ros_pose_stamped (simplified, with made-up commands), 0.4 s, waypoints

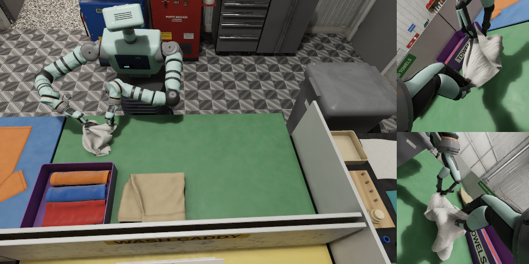R 528 -209 932, 17 32 -93, 43 82 36, 1, tips 13 34 104, 17 47 105, 3 48 105. L 498 -86 900, 11 -3 -99, -96 24 -12, 0, tips 13 -35 103, 17 -46 105, 4 -45 104. Base. Camera 1296 312 1953, -58 5 -81, 2 100 5
right_pose: {position: {x: 0.5280, y: -0.2089, z: 0.9315}, orientation: {x: 0.235, y: 0.954, z: 0.180, w: 0.044}}
right_gripper: {position: 0.0014}
right_thumb: {thumb_x: 0.0126, thumb_y: 0.0336, thumb_z: 0.1036}
right_index: {index_x: 0.0174, index_y: 0.0470, index_z: 0.1051}
right_middle: {middle_x: 0.0034, middle_y: 0.0484, middle_z: 0.1052}
left_pose: {position: {x: 0.4980, y: -0.0859, z: 0.9003}, orientation: {x: -0.613, y: 0.788, z: -0.045, w: 0.036}}
left_gripper: {position: 0.0000}
left_thumb: {thumb_x: 0.0132, thumb_y: -0.0352, thumb_z: 0.1026}
left_index: {index_x: 0.0172, index_y: -0.0465, index_z: 0.1050}
left_middle: {middle_x: 0.0040, middle_y: -0.0453, middle_z: 0.1043}
base: {forward: 0.0000, left: 0.0000, turn_left: 0.000}

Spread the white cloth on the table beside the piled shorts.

right_pose: {position: {x: 0.5301, y: -0.2028, z: 0.9490}, orientation: {x: 0.238, y: 0.951, z: 0.192, w: 0.048}}
right_gripper: {position: 0.0001}
right_thumb: {thumb_x: 0.0135, thumb_y: 0.0367, thumb_z: 0.1026}
right_index: {index_x: 0.0172, index_y: 0.0443, index_z: 0.1041}
right_middle: {middle_x: 0.0034, middle_y: 0.0472, middle_z: 0.1046}
left_pose: {position: {x: 0.5017, y: -0.0628, z: 0.9183}, orientation: {x: -0.605, y: 0.792, z: -0.058, w: 0.044}}
left_thumb: {thumb_x: 0.0141, thumb_y: -0.0454, thumb_z: 0.0984}
left_index: {index_x: 0.0170, index_y: -0.0375, index_z: 0.1017}
left_middle: {middle_x: 0.0041, middle_y: -0.0415, middle_z: 0.1031}
base: {forward: 0.0000, left: -0.0001, turn_left: 0.000}
